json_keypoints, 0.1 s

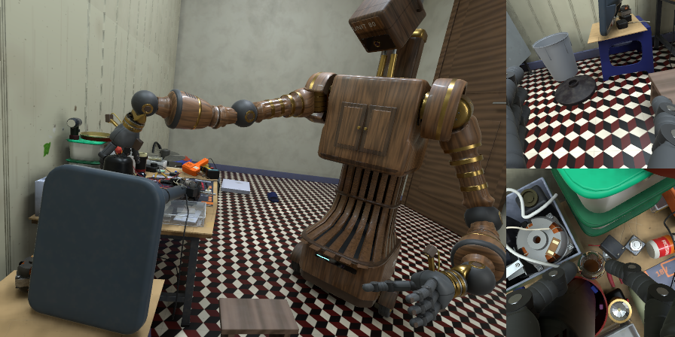R 762 -564 493, 18 -45 -88, -93 -38 0, 28, tips 0 -24 145, 23 102 129, 0 22 146, -23 102 129. L 548 261 374, 78 -60 -19, -63 -71 -32, 126, tips 0 76 145, 23 -74 147, 0 -74 147, -23 -74 147. Camera 1212 331 731, -79 -58 -20, -61 78 15
{"right": {"points": [740.1, -510.6, 598.6, 784.4, -554.9, 493.5, 739.8, -573.1, 493.4], "thumb": [0.0, -23.6, 144.6], "index": [23.0, 102.5, 129.3], "middle": [0.0, 22.3, 146.1], "ring": [-23.0, 102.5, 129.3]}, "left": {"points": [454.4, 332.9, 397.1, 502.1, 209.2, 350.5, 593.5, 312.9, 397.7], "thumb": [0.0, 75.8, 144.9], "index": [23.0, -74.1, 146.5], "middle": [0.0, -74.1, 146.5], "ring": [-23.0, -74.1, 146.5]}}

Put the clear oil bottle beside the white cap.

{"right": {"points": [739.9, -511.3, 598.9, 783.5, -556.0, 493.8, 740.4, -573.6, 493.7], "thumb": [0.0, -21.5, 144.6], "index": [23.0, 102.4, 129.1], "middle": [0.0, 20.4, 146.1], "ring": [-23.0, 102.4, 129.1]}}
